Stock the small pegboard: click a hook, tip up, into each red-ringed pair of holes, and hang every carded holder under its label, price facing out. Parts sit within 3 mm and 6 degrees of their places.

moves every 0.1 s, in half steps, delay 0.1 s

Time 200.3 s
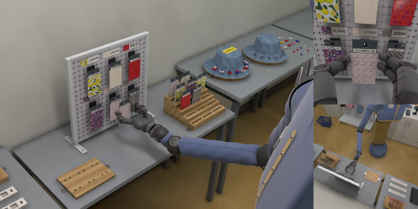C534 R474785664432500573573502568073t500448677i515543678m485543678e631763555

hold
hold
R493494505
R486494514
R478498521501500498500
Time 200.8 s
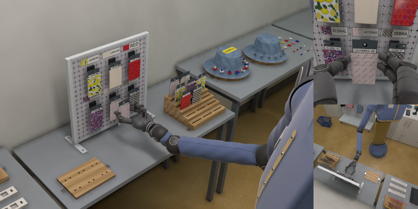C534 R472785666432500573573502568073t500448677i515543678m485543678e628763556

R475502526
R475500526
R477504523
R478504521
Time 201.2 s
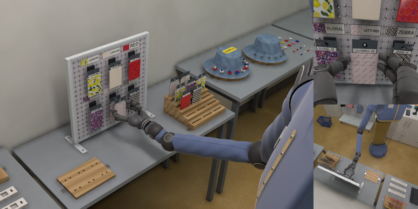C534 R467786671432500573573502568073t500448677i515543678m485543678e622762557

R479502519
R484500518
R489498511e477492513
Re487494510
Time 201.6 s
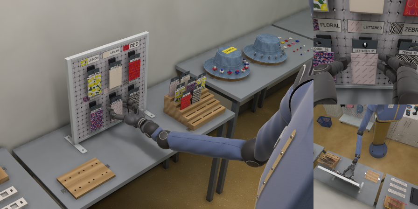C534 R463788676432500573573502568073t500448677i515543678m485543678e615761559

R501496498t500503500i500498500
Rt500501500i500499500m500499500
Rt500499500i500501500m500501500
Rt500498500i500502500m500502500
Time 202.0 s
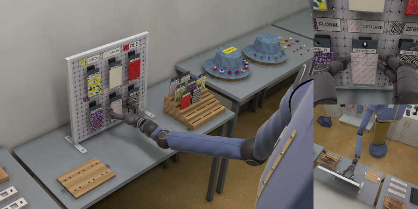C534 R462788676432500573573502568073t500447677i515543678m485543678e614760560

Rt500497500i500504500m500504500
Rt500496500i500505500m500505500
Rt500495500i500510500m500510500
Rt500498500
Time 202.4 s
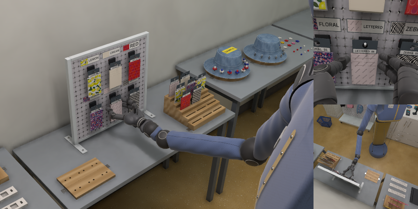C534 R462788676432500573573502568083t500443677i515548678m485549678e614760560

Rt500501500
hold
hold
hold
R510494487
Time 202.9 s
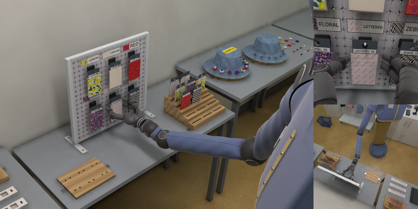C534 R462788676432500573573502568088t500444677i515554678m485555678e614760560

R521494476
R539492457
R555490447e566512481
R573494456500500500500e578506488
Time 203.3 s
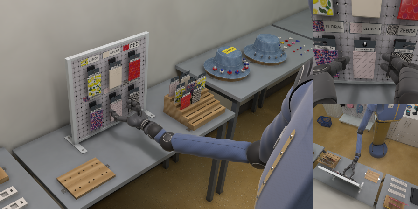C534 R471787668432501573573502568088t500444677i515554678m485555678e626763556

R587496477499500502500m500499500e585500493
R597498503498500503500t500503500i500497500m500497500e585492499
R605500522498500503500t500502500i500499500m500498500e586486507
R606500528496500502500t500503500i500497500m500497500e584480510
